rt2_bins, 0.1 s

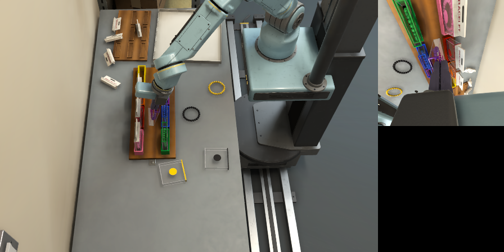R 528 353 146, 30 6 -95, 95 4 30, 1. Base. Camera 441 1145 1281, -2 -53 -85, -100 3 0

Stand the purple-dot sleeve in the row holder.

0 128 128 128 128 128 128 254 128 112 128
